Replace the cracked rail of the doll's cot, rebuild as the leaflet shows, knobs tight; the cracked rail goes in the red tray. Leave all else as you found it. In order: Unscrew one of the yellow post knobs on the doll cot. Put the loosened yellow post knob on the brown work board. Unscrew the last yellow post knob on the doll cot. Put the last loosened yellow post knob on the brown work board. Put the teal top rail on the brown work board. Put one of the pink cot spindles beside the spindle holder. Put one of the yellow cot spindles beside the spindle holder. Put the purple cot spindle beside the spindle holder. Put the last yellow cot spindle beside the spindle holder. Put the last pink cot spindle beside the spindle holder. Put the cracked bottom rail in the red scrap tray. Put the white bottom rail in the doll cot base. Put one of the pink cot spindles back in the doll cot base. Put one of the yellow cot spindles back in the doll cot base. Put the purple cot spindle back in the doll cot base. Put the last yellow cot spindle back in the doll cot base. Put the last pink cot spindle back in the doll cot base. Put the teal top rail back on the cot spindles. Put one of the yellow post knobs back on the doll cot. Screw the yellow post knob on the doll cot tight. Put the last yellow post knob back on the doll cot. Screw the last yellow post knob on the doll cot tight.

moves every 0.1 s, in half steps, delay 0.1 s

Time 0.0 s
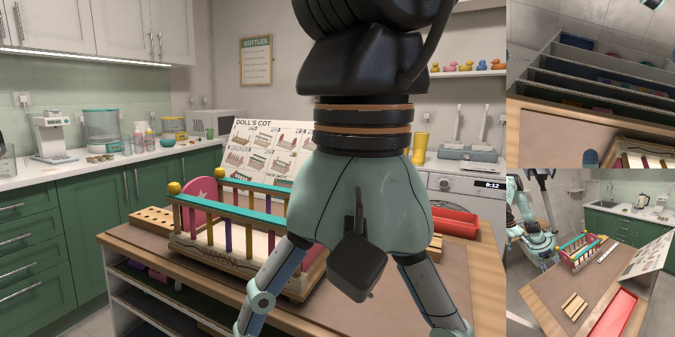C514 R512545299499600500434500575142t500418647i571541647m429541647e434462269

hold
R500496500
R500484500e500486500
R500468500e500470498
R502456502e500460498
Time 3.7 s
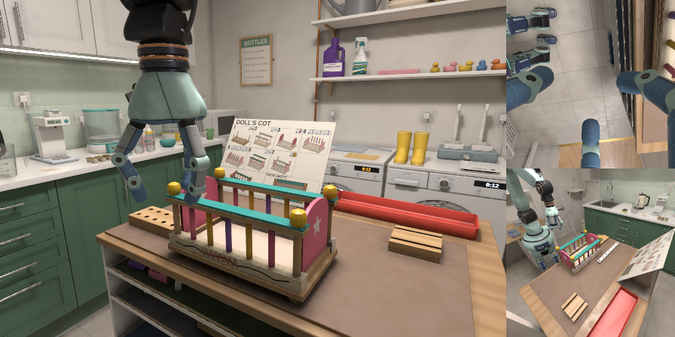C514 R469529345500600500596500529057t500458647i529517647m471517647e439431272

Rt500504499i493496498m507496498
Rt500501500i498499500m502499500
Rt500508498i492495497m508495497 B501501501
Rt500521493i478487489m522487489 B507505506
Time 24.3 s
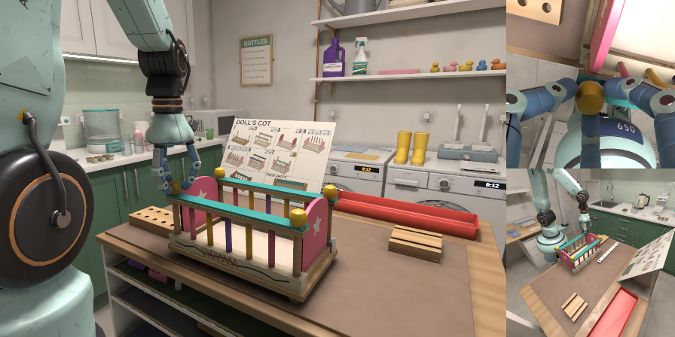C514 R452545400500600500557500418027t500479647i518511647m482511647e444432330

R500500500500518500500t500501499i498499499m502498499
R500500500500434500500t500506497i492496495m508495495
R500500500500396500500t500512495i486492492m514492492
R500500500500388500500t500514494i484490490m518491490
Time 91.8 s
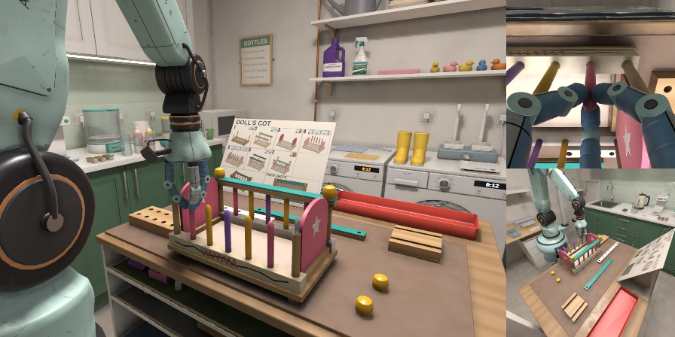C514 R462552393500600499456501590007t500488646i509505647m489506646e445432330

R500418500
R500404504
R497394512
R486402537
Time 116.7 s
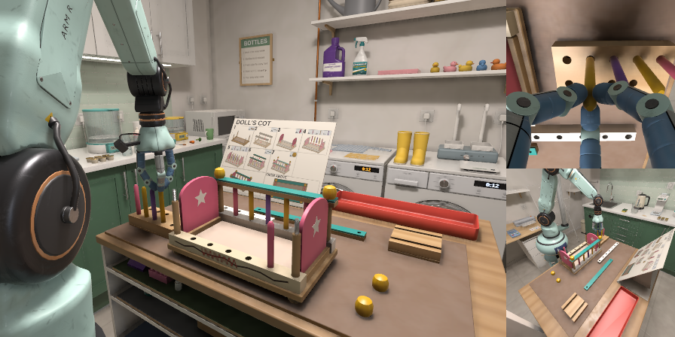C514 R436554425501600501456499590008t500488646i510505646m489506646e441440354

R500528500
R500518498
hold
hold
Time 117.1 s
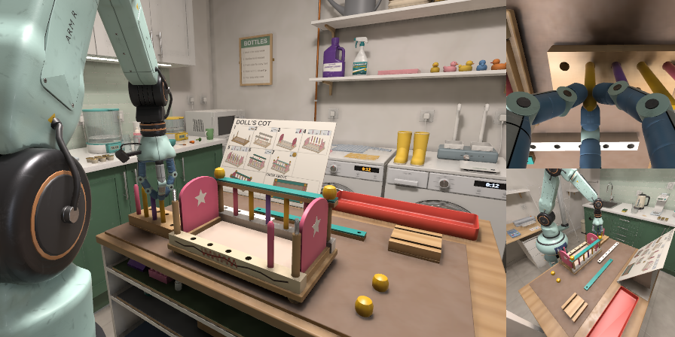C514 R436559425501600501456499590008t500488646i510505646m489506646e441442357

hold
Rt500503499i496497498m504498498
Rt500501500i499500500m501500500
Rt500498500i502501500m498501500
Rt500496500i504502500m496502500
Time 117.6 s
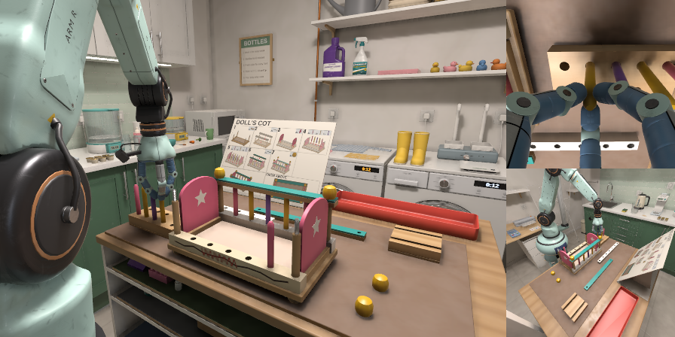C514 R436558425501600501456499590009t500487646i510506647m488507646e441442357

Rt500494500i506504500m495503500
Ri505503500
hold
hold
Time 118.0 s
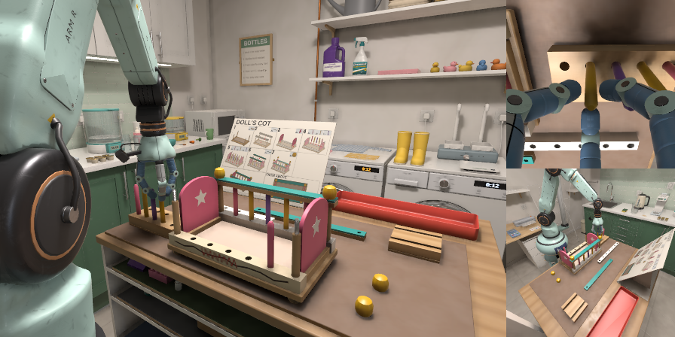C514 R436558425501600501456499590021t500481646i516509647m484509646e441442357

R500484500
R502454498
R518434484t500499500i501501500
R544430463
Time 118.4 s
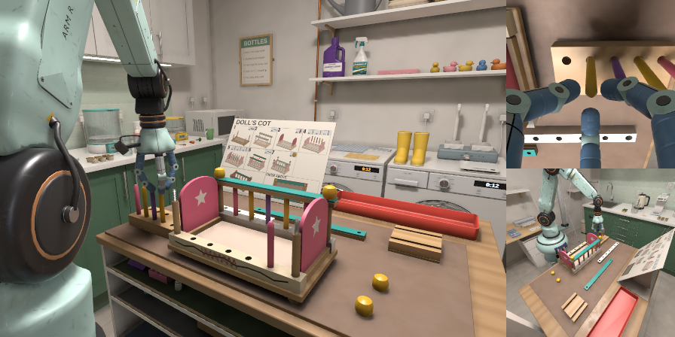C514 R437552425501600502455499590022t500481646i517509647m483510647e441440355

R564436445
R576444434498500500500
R580460428
R585482425
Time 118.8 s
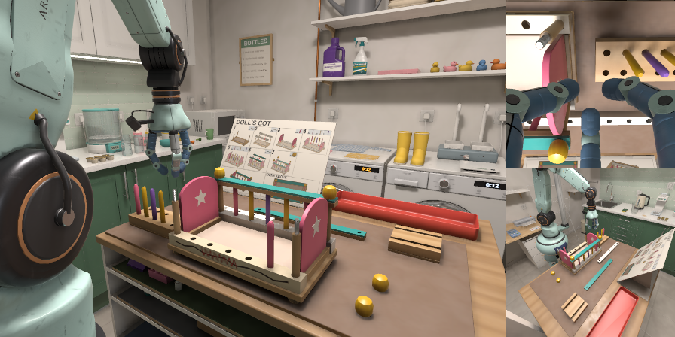C514 R451539412500600502455499590024t500480646i517510647m483510647e444434339

R587498425
R589506423
R589512423496500500500
R587514423
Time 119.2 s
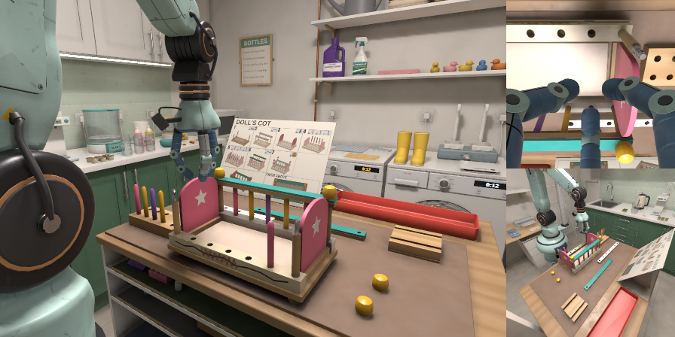C514 R469538396500600502455498590024t500480646i517510647m483510647e444432326

R589514423
R589512423
R589512421
R587512423
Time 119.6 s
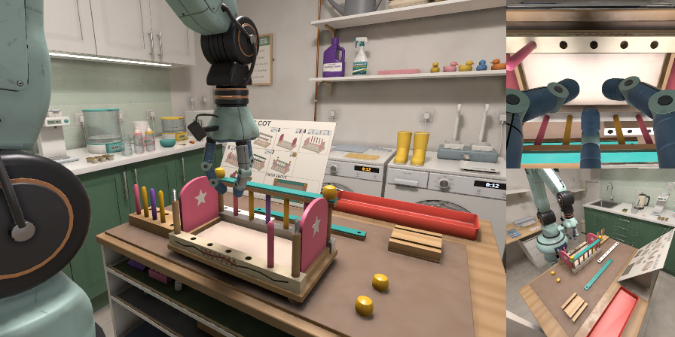C514 R487541380499600501455498589024t500480646i517510647m483510647e444431322

R574516434
R551522455496500498500
R531522475
R513512489
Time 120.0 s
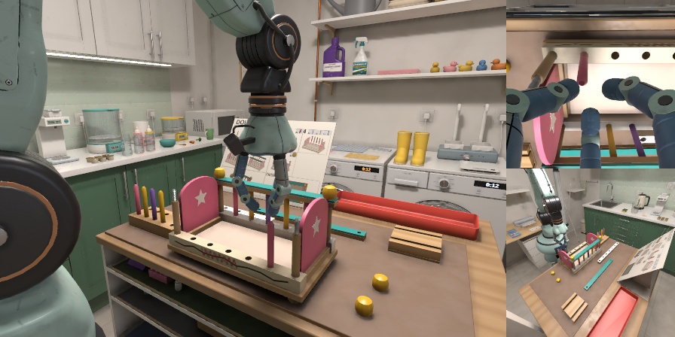C514 R501545368499600500455499590024t500480646i517510647m483510647e446431323

hold
R500500500
hold
R500510500t500505500i495497500m504498500
